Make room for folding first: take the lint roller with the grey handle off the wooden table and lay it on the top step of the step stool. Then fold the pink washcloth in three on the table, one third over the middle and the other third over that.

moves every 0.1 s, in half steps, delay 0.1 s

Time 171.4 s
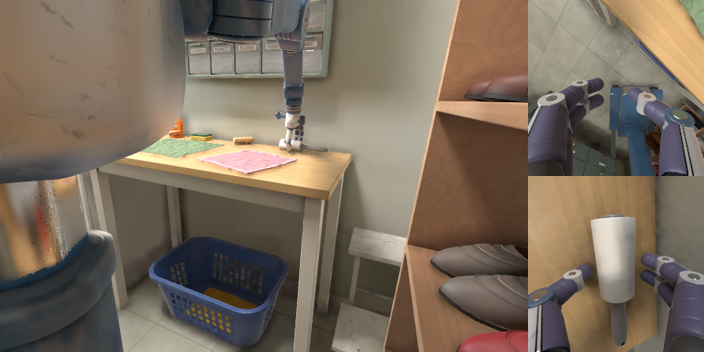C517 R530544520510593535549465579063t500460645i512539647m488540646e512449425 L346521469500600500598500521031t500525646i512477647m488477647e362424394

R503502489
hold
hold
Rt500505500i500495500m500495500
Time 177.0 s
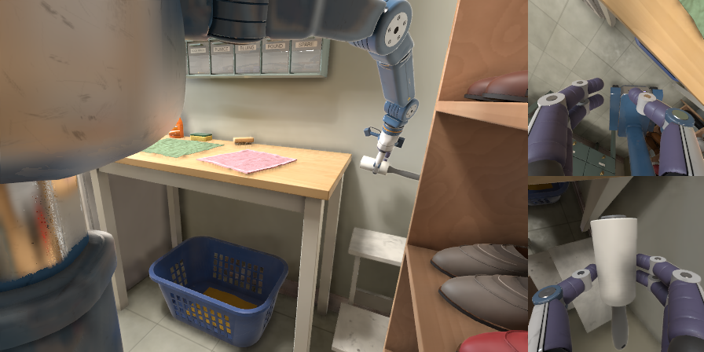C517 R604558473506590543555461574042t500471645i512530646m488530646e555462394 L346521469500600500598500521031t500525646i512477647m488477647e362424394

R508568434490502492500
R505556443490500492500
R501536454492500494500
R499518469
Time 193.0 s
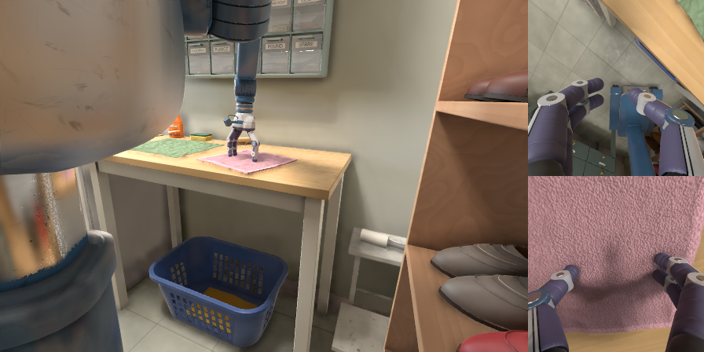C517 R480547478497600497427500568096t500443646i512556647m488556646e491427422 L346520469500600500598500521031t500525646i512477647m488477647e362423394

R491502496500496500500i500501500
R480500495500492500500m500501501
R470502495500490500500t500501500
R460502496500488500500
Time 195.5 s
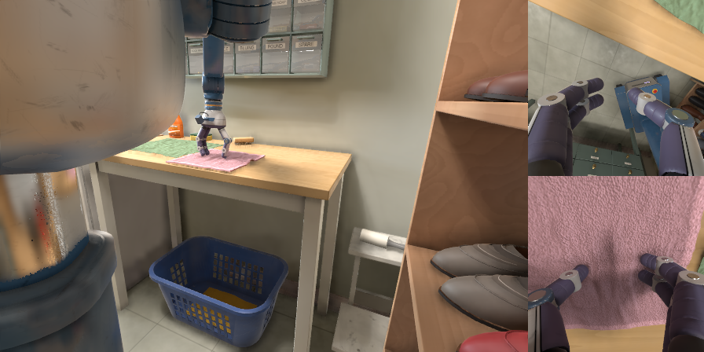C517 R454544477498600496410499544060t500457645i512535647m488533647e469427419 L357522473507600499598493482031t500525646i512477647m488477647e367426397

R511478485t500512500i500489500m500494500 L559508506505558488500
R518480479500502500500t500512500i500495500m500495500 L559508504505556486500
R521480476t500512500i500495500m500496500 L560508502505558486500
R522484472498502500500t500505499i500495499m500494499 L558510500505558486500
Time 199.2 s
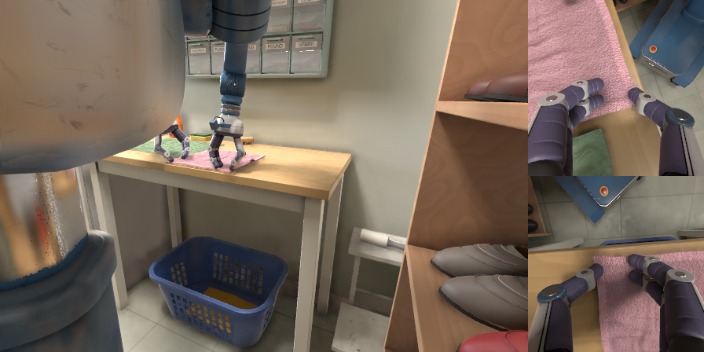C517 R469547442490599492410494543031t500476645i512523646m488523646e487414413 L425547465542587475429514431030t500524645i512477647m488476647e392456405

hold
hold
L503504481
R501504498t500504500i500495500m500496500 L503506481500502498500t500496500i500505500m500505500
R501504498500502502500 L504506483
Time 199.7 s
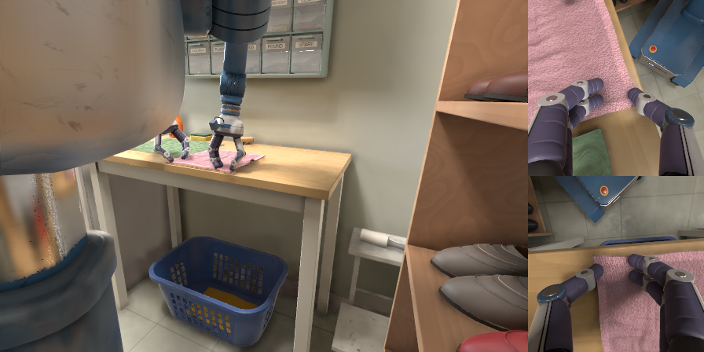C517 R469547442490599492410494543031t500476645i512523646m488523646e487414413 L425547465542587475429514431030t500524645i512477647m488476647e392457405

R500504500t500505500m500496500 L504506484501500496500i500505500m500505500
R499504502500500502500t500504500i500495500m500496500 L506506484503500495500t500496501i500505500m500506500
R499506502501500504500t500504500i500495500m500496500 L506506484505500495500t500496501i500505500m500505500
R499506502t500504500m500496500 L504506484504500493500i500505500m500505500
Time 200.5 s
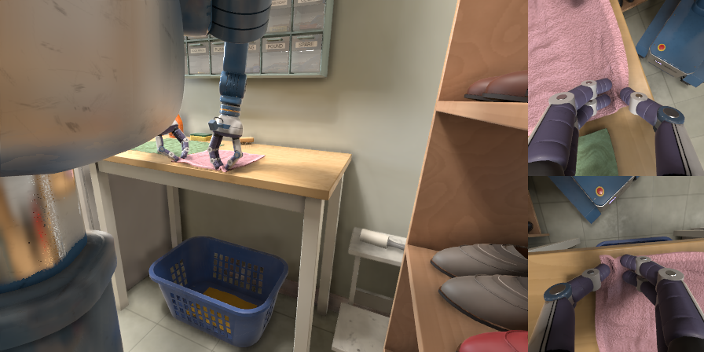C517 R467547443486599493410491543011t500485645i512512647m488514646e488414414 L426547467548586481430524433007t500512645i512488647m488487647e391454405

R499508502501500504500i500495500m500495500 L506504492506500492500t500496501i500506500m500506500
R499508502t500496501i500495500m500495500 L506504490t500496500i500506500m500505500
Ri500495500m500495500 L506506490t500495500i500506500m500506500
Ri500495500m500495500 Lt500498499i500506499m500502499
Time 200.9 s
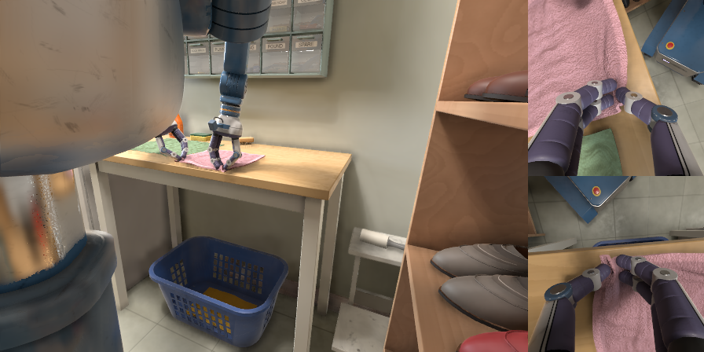C517 R466547443484599494410488543008t500483645i512507647m488510647e488414414 L427547467551585484431529433000t500508646i512494647m488492647e391453405

R502508500i500494500m500495500 L505506488t500492497i500505497m500507497
R502502501m500494500 L505500488t500481490i500513493m500517492
R504496501498500500500m500494500 L506494490t500472482i500520488m500525487
R507488502496500501500m500494499 L504484491t500470480i500520488m500527486
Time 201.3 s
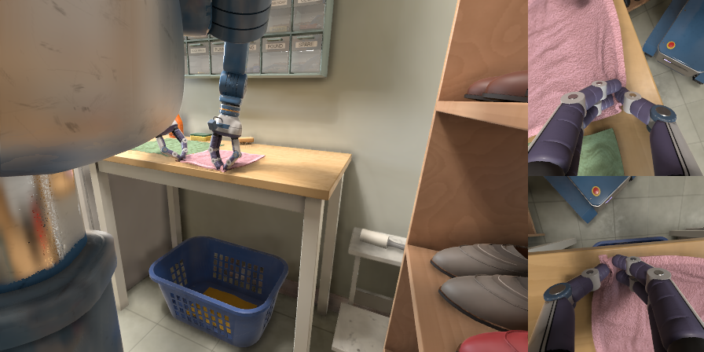C517 R466547443484599494410489543004t500483645i512502647m488505647e488414413 L427547468551585484431529434000t500506645i512500645m488492647e391453405

R507480502t500511496i500490495m500491495 L503476489i500518489
R506474501t500523490i500482490m500484491 L503472487
R506476499t500530483i500476485m500479486 L503478487
Rt500528484m500480488 L503486487
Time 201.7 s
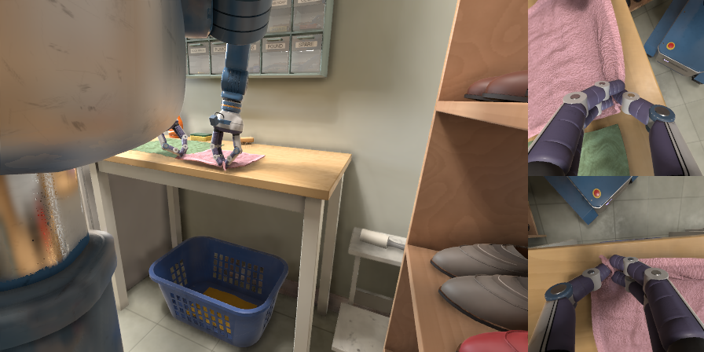C517 R467543444484598492411489543000t500485645i512500646m488501645e490411411 L427543469551585484431529433000t500505645i512503644m488492647e392451404

Ri500478486
hold
hold
hold
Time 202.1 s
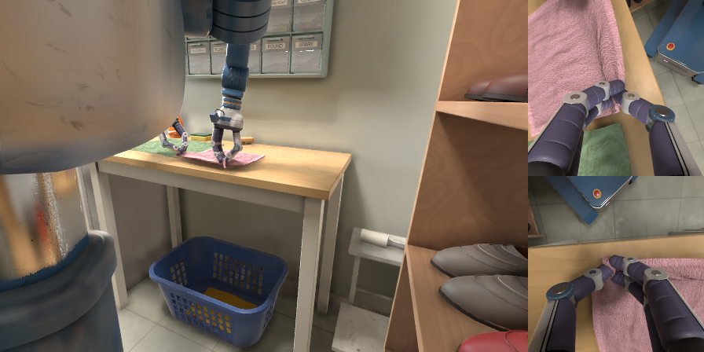C517 R467542445484598492410489543000t500486644i512499646m488500645e490411411 L427542469551585484431529433000t500505645i512503644m488492647e392450404

R502496491500500502500 L500494482
R499494486 L497492478499500496500
R494492477498500507500 L490492469497502495500
R490492469497500511500 L486492460496502493500
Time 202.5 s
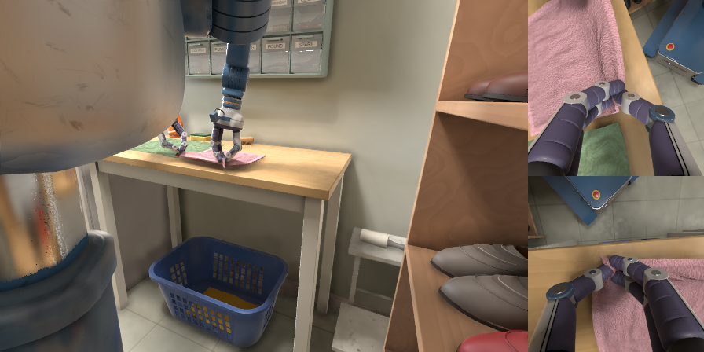C517 R466542443483598492411488543000t500486644i512499646m488500645e491410410 L427541468552584484432529433000t500504645i512503644m488492647e391448404

R487490464497500513500 L483488457496502493500
R488488460498498515500 L483486457497502495500
R488488458498498515500 L483486455497502495500
R488488460498500515500 L483486457497502495500
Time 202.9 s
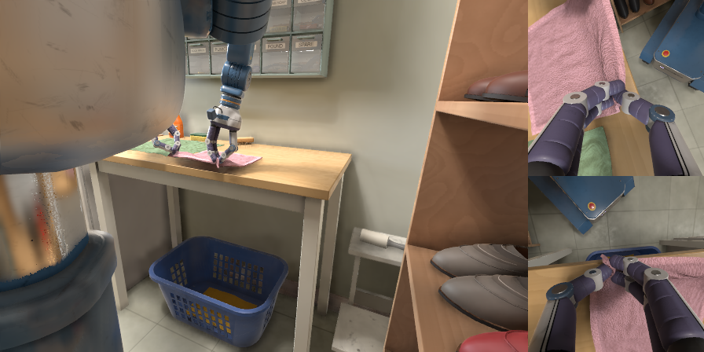C517 R463540436473596490412479543000t500486644i512499646m488500645e496409408 L422540460555581481432530433000t500504645i512503644m488492647e390440402

R487488464497500513500 L484486459
R489490466497500513500 L485488463499500496500
R493494473498500509500 L489492472
R498496484499500506500 L495494481
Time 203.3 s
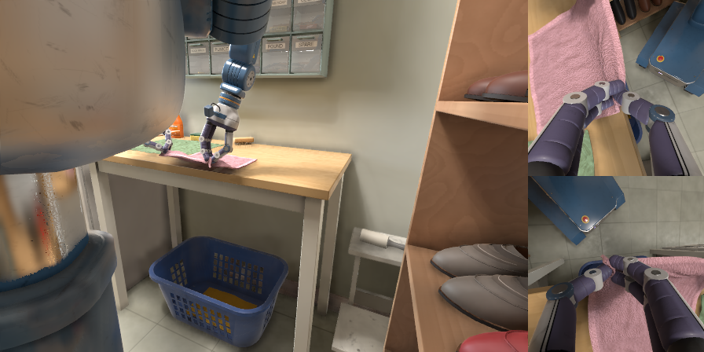C517 R459538429464592488414472543000t500486644i512499646m488500645e501408407 L418538453557579480433532433000t500504645i512503644m488492647e389435400

R502496491 L499496488
hold
R503498497
hold
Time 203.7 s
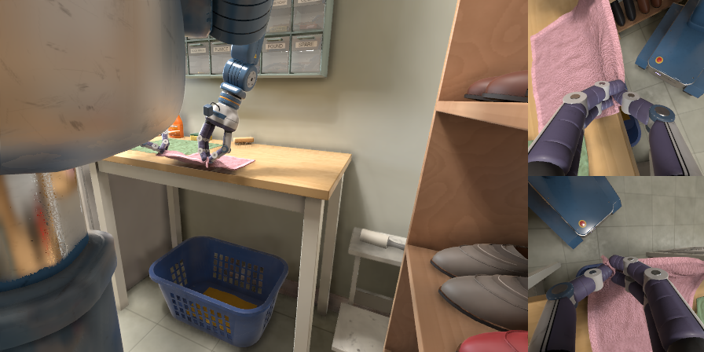C517 R459537428462592488415470543000t500486644i512499646m488500645e502408407 L418538452557579480433532433000t500504645i512503644m488492647e389434400

hold
R508498498498506500500 L505496497494494499500
R511496501494514501500 L508494498488486501500
R516494504488528503500 L509492502481476505500
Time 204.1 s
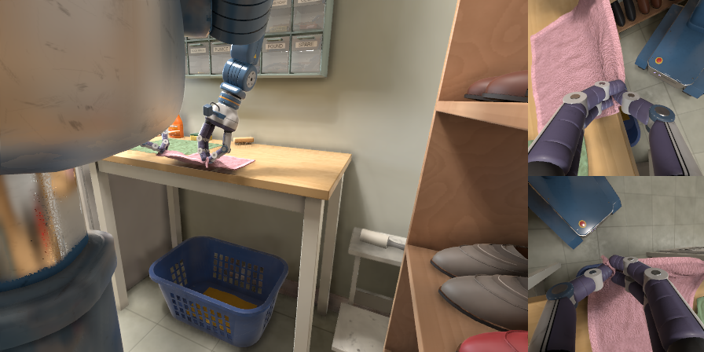C517 R459537428461591488416470546000t500486644i512499646m488500645e504409407 L418537452558579479435529430000t500504645i512503644m488492647e389435400

R520490507483538504500 L511488503475466506500
R523488509479544505500 L513488503469458508500
R523488511474548504500 L514486505467456508500t500473482
R523488511472550505500 L512486507465454509500
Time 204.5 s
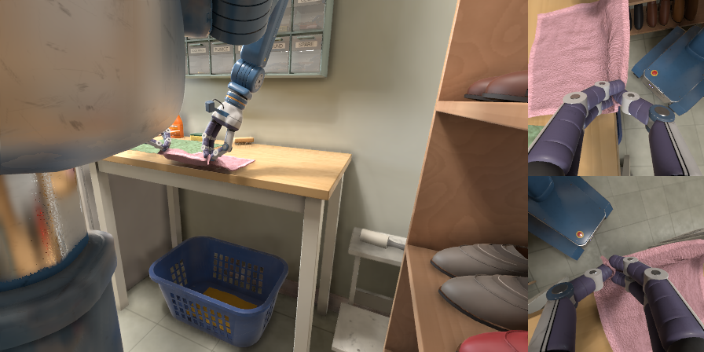C517 R461536430454588488433475570000t500487644i512499646m488500645e517413405 L420536454559578479455510411000t500504645i512502644m488492647e389436401

R523488511472548505500 L508486508465454509500
R523488511470548505500 L509486510463454509500
R521490509468548506500 L509488510465456509500
R521490511468546506500 L509490510465456509500
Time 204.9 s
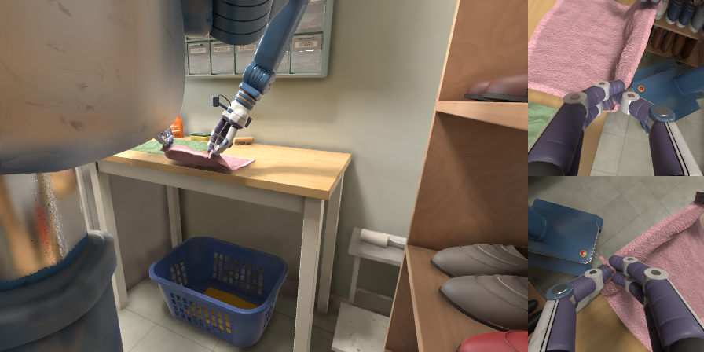C517 R464534434446583488463490592000t500487644i512499646m488501645e528418403 L422534457561577479487483402000t500504645i512502644m488492647e388437402

R521492511468546506500 L509492510465456507500
R523494511467544506500 L509492510463456507500
R523496511466544504500 L509494510463454509500
R521496511466544502500 L508498508464456511500
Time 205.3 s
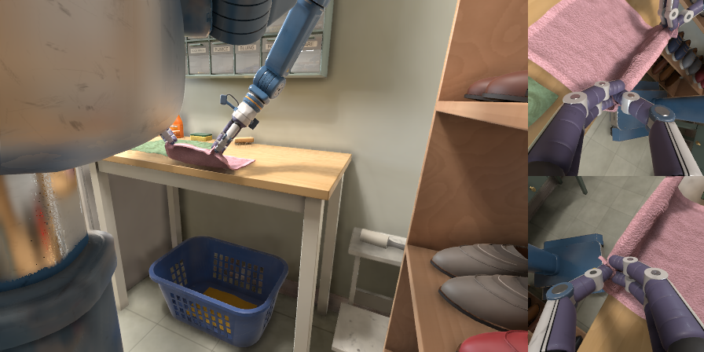C517 R466533438437577488496512599000t500487644i512499646m488501645e535424402 L423533461563575478520458412000t500504645i512502644m488492647e387441403

R519498510464542503500t500525486 L508498508465456509500
R519500510461542501500 L508500508463456509500
R519502512461542499500 L508502508463454509500
R519504512462542497500 L507506504462456512500
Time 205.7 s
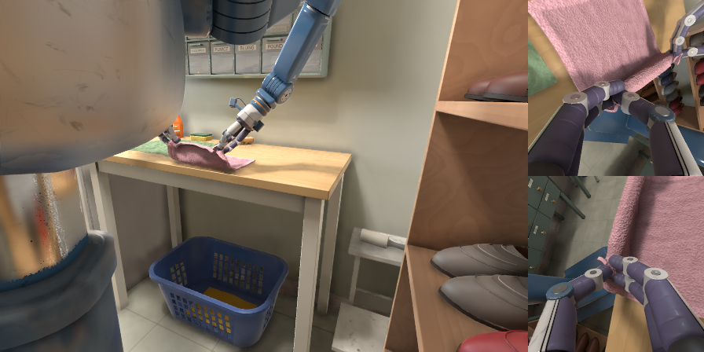C517 R468534442432572488525538589000t500488643i512499646m488501645e536427403 L424533464564574479549439437000t500504645i512502644m488492647e386446404

R519506510462540495500 L507508502464456511500
R516506508462540495500 L508510498464456511500
R516508508462540495500 L508510498462456512500
R515510509462540495500 L507512494461456510500
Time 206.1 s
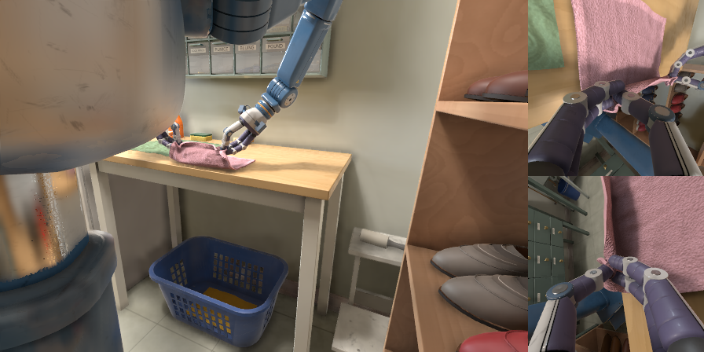C517 R470536446430570489549559564000t500488643i512499646m488501645e535429406 L425536467564574480569432475000t500504645i512502644m488492647e386451405

R514512507461540493500 L506516492461456510500
R512512507461540493500 L505516488462456512500
R512514505463538493500 L504518484462456512500
R511516503466536494500 L506520484464458511500
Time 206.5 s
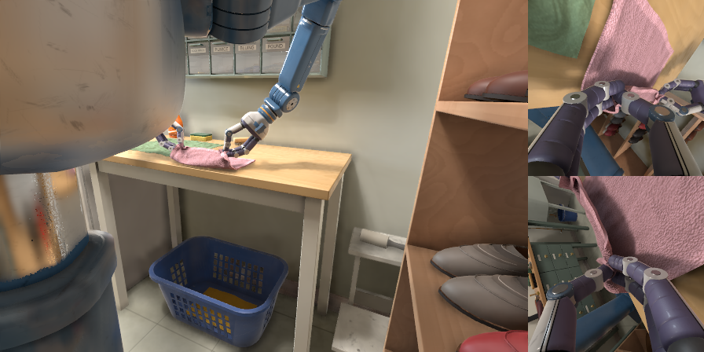C517 R472539449429570489565570529000t500488643i512499646m488501645e532431409 L426539469565574481576437517000t500504645i512502644m488492647e385455406

R511518501470534495500 L504522484467462508500
R509516502479526497500 L504518483475470506500
R508512500487516497500 L503514479483480504500
R507504496493508498500 L502506477490490502500
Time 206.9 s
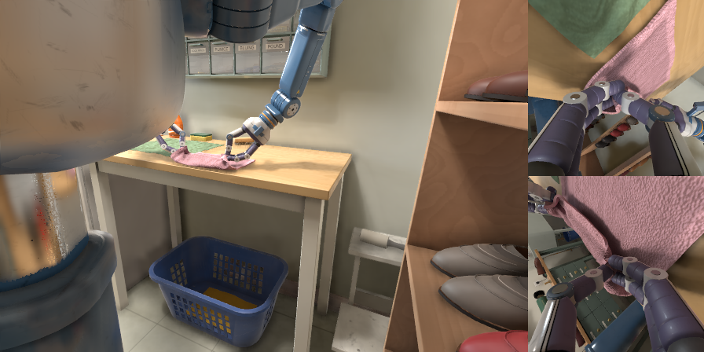C517 R472543451429570491570571501000t500488643i512499646m488501645e530434411 L427543471565574482571448547000t500504645i512502644m488492647e385460406

L502502475
hold
hold
L502502473
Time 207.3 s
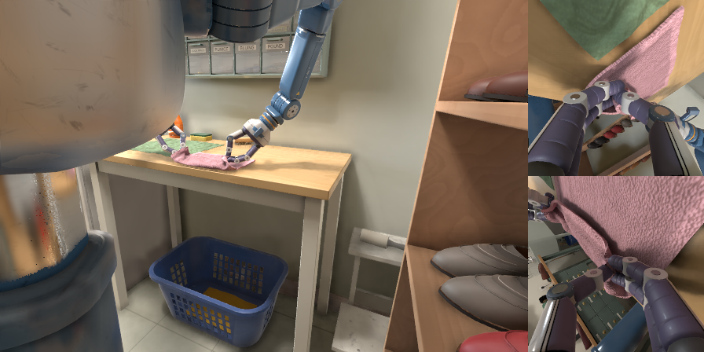C517 R473544451429570491570571498000t500488643i512499646m488501645e530434411 L427544471565574483571450550000t500504645i512502644m488492647e385460406

Ri500479487 Li500516490m500525486
R511496493499500496500t500517491i500489492m500489493 L498502476t500483489i500507495m500517491
R514496490499498494500t500502499i500508499m500507499 L497502480500498500500t500502498i500490501m500500497
R516496490498498492500t500491502i500521501m500519501 L496504483502496500500t500516501i500479502m500488499
R516496488498498492500t500489502i500522501m500520501 L498502484502496500500t500519501i500479502m500486499
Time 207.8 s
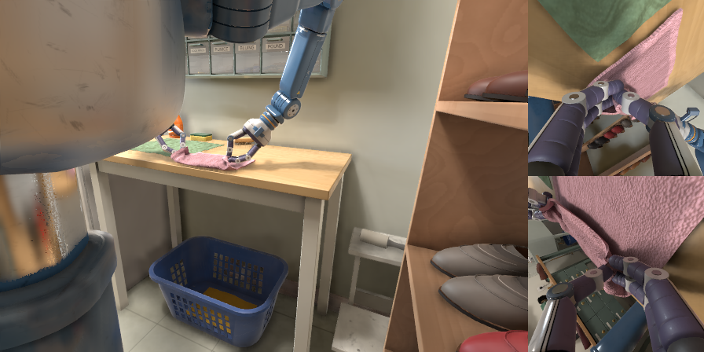C517 R474544450431571490572569499000t500489643i512503645m488504645e531433411 L426544472565574485570449550000t500505644i512498644m488491647e385459406

R516496488498498492500t500487503i500520501m500517502 L496502484500496500500t500519501m500485500
R516496490496498493500t500494501i500509500m500508501 L496500484500498500500t500508500i500492501m500493500
R516496490496498491500t500499500i500502500m500502500 L496502483500498500500t500501501m500498501
R516496488498498492500t500501500 L496502483t500499500
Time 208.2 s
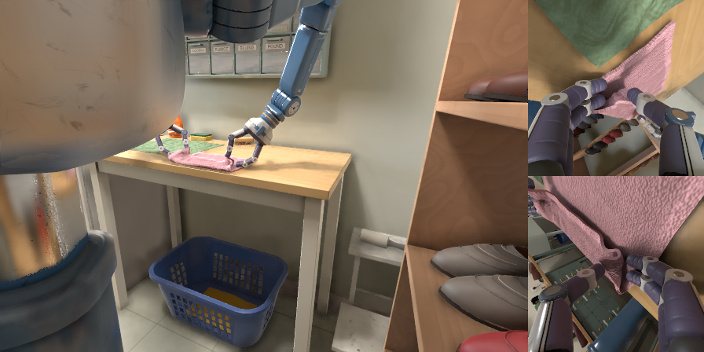C517 R476544449435575487575566499029t500476646i512522646m488522647e531432410 L425544474565575488569448550028t500524645i512480646m488478646e384458406

R512494489499500494500t500503499m500498499 L496496483t500495499i500504499m500504499
R512492489499500496500t500506498i500497499m500495499 L493490481t500490497i500509498m500508498
R512490491499500494500t500508498i500495499m500494499 L487480481500500498500t500491497i500508498
R514486488500500492500t500499501i500500501m500501501 L483474482503504497500t500495498i500505499m500504499
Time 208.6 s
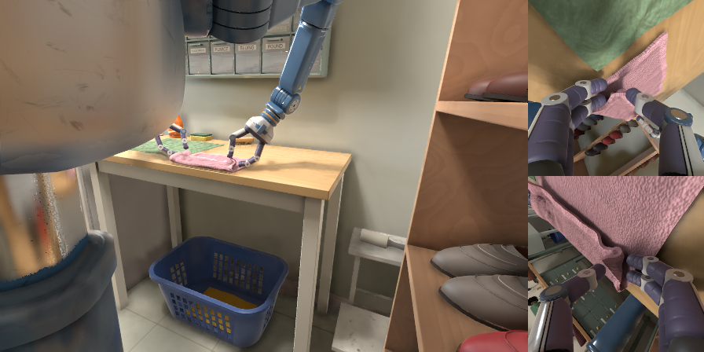C517 R477543448438577487578563499022t500481644i512520646m488519646e532431408 L424542475565575489569447550017t500517644i512484645m488482645e383457406

R515482486500500492500i500501501m500503501 L489476482510512498500t500501500i500499500m500499500
R517478485500500490500 L496480484519520495500t500507502i500493501m500495501
R519478487499500488500i500501500 L506490484529528493500t500510503i500490502m500492502
R522478488501502485500 L513496486537536491500
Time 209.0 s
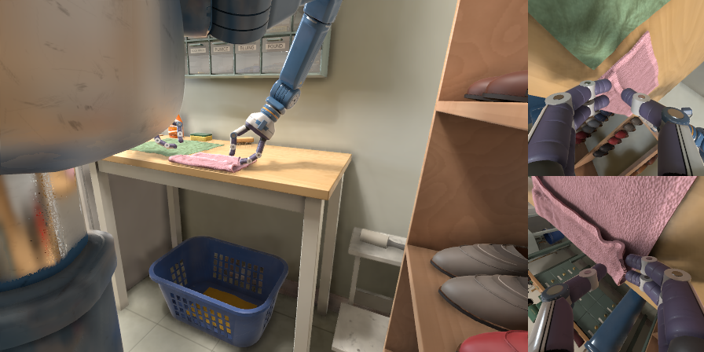C517 R479540447443581487582558499024t500479646i512520647m488520647e535428405 L422536478566575492572440535018t500518644i512484645m488482645e382454406

R520480491499504486500t500499500 L519500485541540492500
R521482495498506484500t500497500i500503500m500503500 L518500487544538493500m500498500
R523486501498510482500 L518498489546538493500
R523490509497512478500 L516500490546540495500i500499500
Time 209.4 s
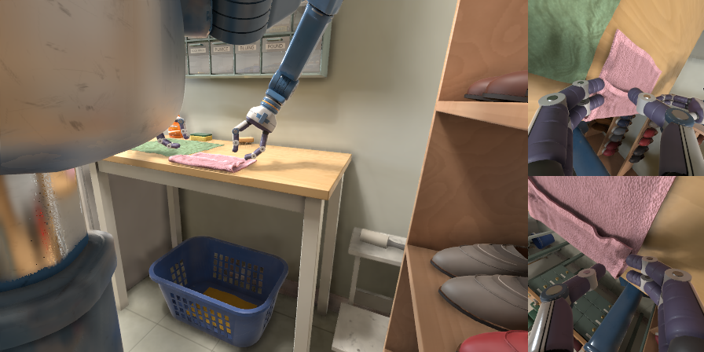C517 R482537448451586488587549496028t500477646i512522647m488522647e536425402 L425535480568573498573432493030t500524645i512477646m488477647e384452406

R520492514496514476500 L517498492547540497500
R519494518496516474500 L515496494547538497500
R516494523496518474500 L515494494549538496500
R513494528495520472500 L515494494549538498500
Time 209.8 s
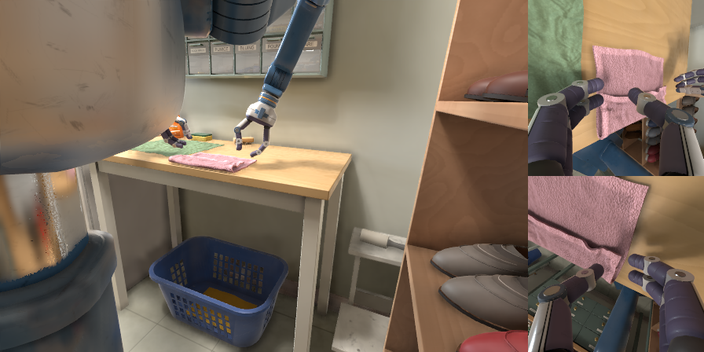C517 R486537453465593490593533486031t500476646i512523647m488524647e527420405 L428535482570572503564440451030t500524646i512477647m488477647e385451405

R507494529497520472500 L516496496549540500500
R503494530500520473500 L514496499550538502500
R499494531502520475500 L514494497550538502500
R496492532504520474500 L514492497550538502500
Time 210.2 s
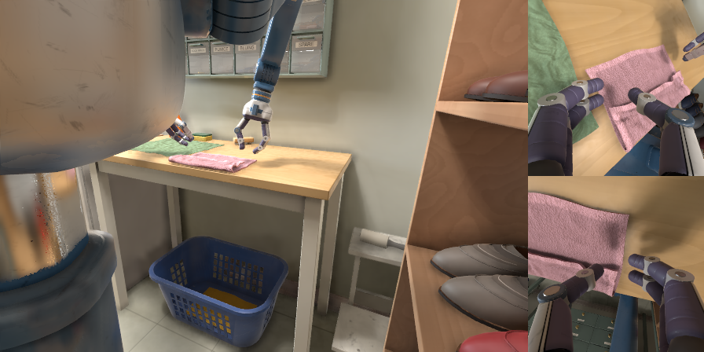C517 R486536461483598493595515471031t500476646i512523647m488524647e512416410 L430535484571570510545466418031t500524646i512477647m488477647e387450405

R492492527505518478500 L514492499548536505500
R489492523506514482500 L512492499549536506500
R490492519504512484500 L512492497547534507500
R493494514503510489500 L509494496541530506500
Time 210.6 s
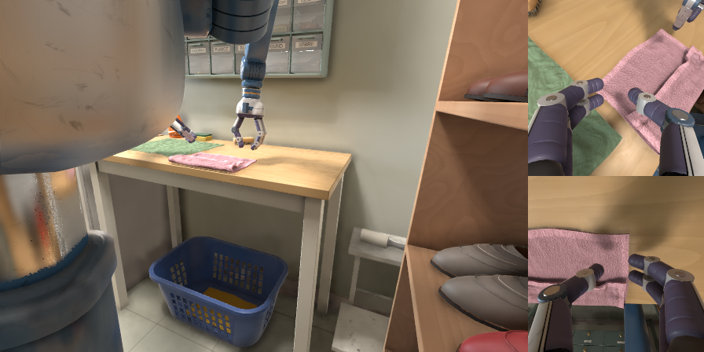C517 R484535467497600497592501461031t500476646i512523647m488524647e499414413 L432534487571569515522499402031t500524646i512477647m488477647e388449405

R496496507504506493500 L509494494530522505500
R499498504503504495500 L506496490519514503500
R500498500 L505494488511508501500
hold
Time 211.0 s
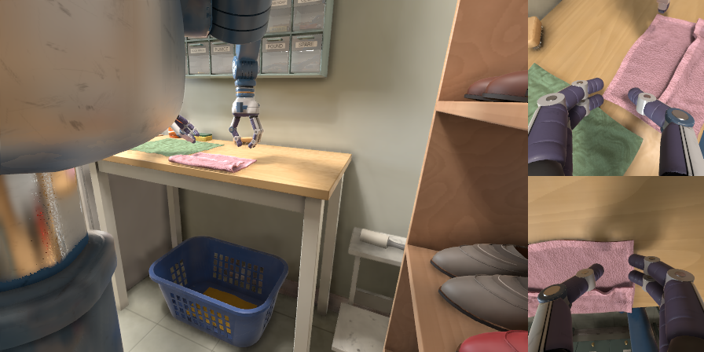C517 R483535470502600499590497457031t500476646i512523647m488524647e494414414 L433534488571568519508519402031t500524646i512477647m488477647e389448404

hold
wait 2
R505504497 L507502488500500498500
R507512496 L512510489
R509524496 L518522487501502496500
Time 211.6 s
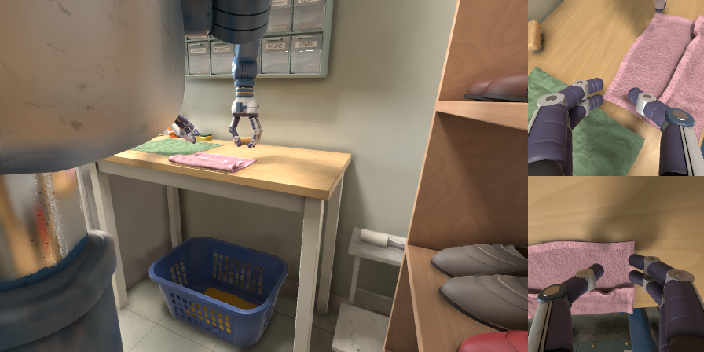C517 R483535470502600499590498457031t500476646i512523647m488524647e495415414 L434535488571568519507519402031t500524646i512477647m488477647e389450405

R509534496501500498500 L519530487501502494500
R508538498 L521534486501500494500
R508536498 L518530487501500496500
R507528496 L511524485
